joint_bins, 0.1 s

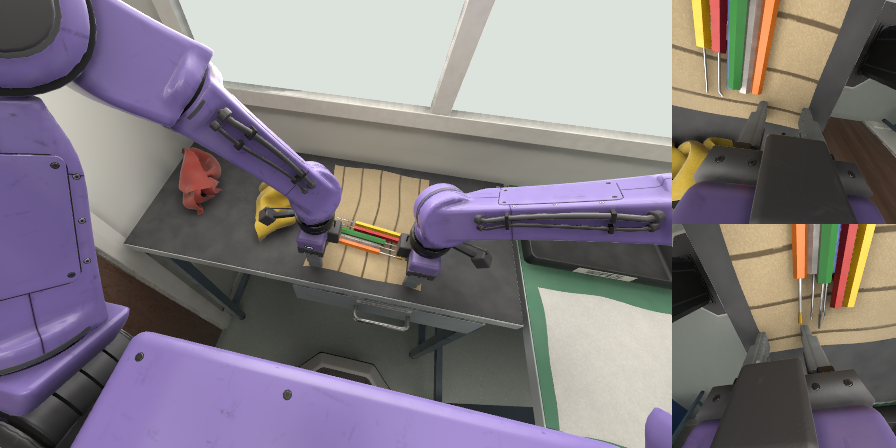R joints 119 32 53 125 -60 -71 13, 371 -94 814, 0 0 -100, 100 -1 0, 46. L joints 147 1 26 126 -23 -33 -31, 375 107 814, 0 0 -100, -100 1 0, 47. Torso joints 658. Base. Head 12 58. Camera 116 14 1359, 52 11 -85, 21 -98 0

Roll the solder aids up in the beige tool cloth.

128 128 128 127 128 128 127 115 127 128 128 127 128 127 128 114 128 128 128 128 128 128
